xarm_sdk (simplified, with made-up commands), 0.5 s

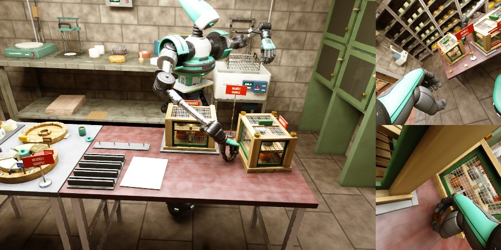R 543 -277 17, 21 -2 -98, 10 99 0, 20, tips 15 31 123, 23 67 125, 6 67 124, -10 40 62, -21 40 56. L 323 306 384, 0 0 -100, -79 61 0, 32, tips 15 -24 124, 21 -70 125, 4 -70 125, -13 -71 122, -28 -73 109. Base. Camera 1138 -1185 766, -62 63 -47, 70 71 3
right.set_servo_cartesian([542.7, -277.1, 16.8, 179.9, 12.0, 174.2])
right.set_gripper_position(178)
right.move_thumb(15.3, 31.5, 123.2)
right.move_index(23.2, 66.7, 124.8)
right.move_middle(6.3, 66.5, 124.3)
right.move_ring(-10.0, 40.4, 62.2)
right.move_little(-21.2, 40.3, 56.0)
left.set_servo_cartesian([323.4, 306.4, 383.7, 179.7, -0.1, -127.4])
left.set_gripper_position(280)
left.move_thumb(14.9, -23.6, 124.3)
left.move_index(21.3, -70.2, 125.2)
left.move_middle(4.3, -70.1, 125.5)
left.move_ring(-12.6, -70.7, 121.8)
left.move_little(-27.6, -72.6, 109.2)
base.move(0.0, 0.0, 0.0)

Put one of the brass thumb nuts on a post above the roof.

right.set_servo_cartesian([529.0, -276.2, 65.4, 180.0, 12.0, 176.4])
right.set_gripper_position(46)
right.move_thumb(16.2, 42.1, 120.3)
right.move_index(22.5, 61.2, 123.2)
right.move_middle(6.3, 60.7, 122.5)
right.move_ring(-10.0, 41.8, 57.0)
right.move_little(-21.1, 40.8, 53.0)
left.set_servo_cartesian([323.3, 306.5, 383.7, 179.7, -0.1, -127.4])
left.move_thumb(14.8, -23.7, 124.3)
left.move_index(21.3, -71.0, 125.0)
left.move_middle(4.3, -70.2, 125.5)
left.move_ring(-12.6, -70.5, 121.7)
left.move_little(-27.8, -72.0, 109.2)
base.move(0.1, 0.0, 0.0)
